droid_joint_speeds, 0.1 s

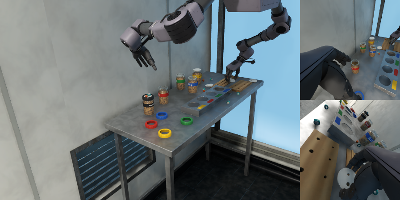R joints -19 36 79 87 -54 -108, 266 -408 38, 19 1 -98, 33 94 7, 50, tips 15 14 124, 23 79 126, 5 79 125, -12 41 58, -27 38 53. L joints -15 64 116 100 -61 -18, 351 331 321, -32 -38 -87, -77 64 0, 96, tips 15 12 123, 26 -105 124, 5 -106 125, -16 -106 122, -40 -102 103. Torso joints 742. Base. Camera -518 1300 687, 63 -67 -39, -75 -66 -7

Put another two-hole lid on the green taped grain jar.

[-0.16, -0.11, 0.80, -0.65, -0.07, 0.86, 0.64, 0.000, 0.000, 0.000, 0.000, 0.000, 0.000, 0.000, 0.000, 0.000, 0.000, 0.000, 0.000, 0.000, 0.000, 0.000, -0.01, 0.02, 0.00, 0.02, 0.02, -0.01, 0.00, 0.000, 0.000, 0.000, 0.000, 0.000, 0.000, 0.000, 0.000, 0.000, 0.000, 0.000, 0.000, 0.000, 0.000, 0.000, 0.000, 0.000, 0.000, 0.00]
